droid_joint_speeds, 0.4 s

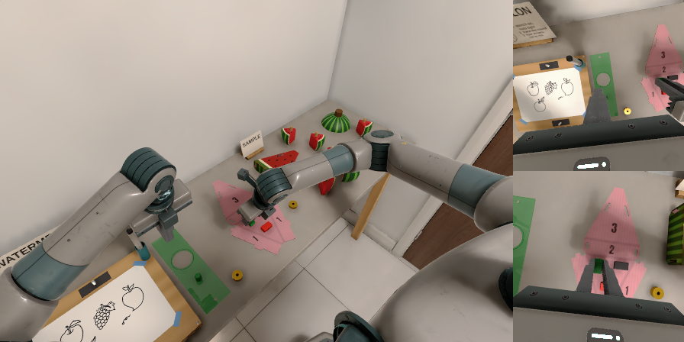R joints 69 9 -88 105 -131 88 76, 568 91 30, 34 11 -93, 30 -95 0, 19. L joints 70 60 -59 129 79 -105 -100, 509 333 184, 17 6 -98, 30 -95 0, 0. Torso joints 661. Base. Camera 79 299 798, 63 -30 -72, -42 -91 1

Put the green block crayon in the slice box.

[-0.01, 0.00, -0.01, -0.01, 0.00, -0.02, -0.02, 0.90, 0.00, 0.00, 0.00, 0.00, 0.00, 0.00, 0.00, 1.00, 0.000, 0.000, 0.000, 0.000]
